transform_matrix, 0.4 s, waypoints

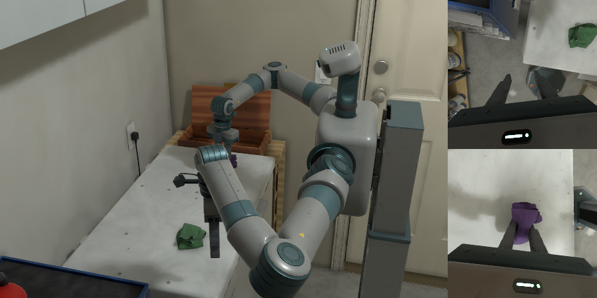R 521 -240 907, 0 -1 -100, -93 37 0, 31. L 342 423 1042, 0 0 -100, 33 -94 0, 63. Base. Camera 5 1402 1854, 27 -85 -45, -96 -29 -2
right matrix: -0.370 -0.929 0.002 0.521 -0.929 0.370 -0.006 -0.240 0.005 -0.004 -1.000 0.907; gripper: 0.031
left matrix: 0.945 0.328 0.000 0.342 0.328 -0.945 -0.003 0.423 -0.002 0.003 -1.000 1.042; gripper: 0.063
base: 0.000 0.000 0.000

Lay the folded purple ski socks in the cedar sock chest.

right matrix: -0.225 -0.974 0.002 0.571 -0.974 0.225 -0.003 -0.384 0.002 -0.002 -1.000 0.941; gripper: 0.028
left matrix: 0.945 0.329 0.000 0.342 0.329 -0.944 -0.004 0.423 -0.001 0.003 -1.000 1.043
